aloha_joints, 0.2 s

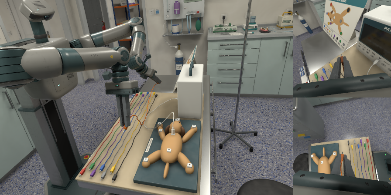R joints 112 40 -111 107 93 -92 -11, 601 -287 217, 7 -29 -95, -96 24 -15, 11. L joints 107 34 -125 122 64 -99 -31, 589 322 142, 35 61 -71, 87 -50 0, 11. Torso joints 685. Base. Camera 899 -872 641, -29 85 -44, 96 27 -10
[1.863, 0.590, -2.179, 2.127, 1.115, -1.733, -0.549, 0.08, 1.959, 0.698, -1.940, 1.870, 1.620, -1.612, -0.200, 0.08, 0.685, 0.000, 0.000, 0.000]

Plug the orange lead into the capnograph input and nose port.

[1.868, 0.549, -2.177, 2.166, 1.046, -1.689, -0.620, 0.00, 1.940, 0.668, -1.875, 1.803, 1.660, -1.503, -0.131, 0.00, 0.685, 0.000, 0.000, 0.000]
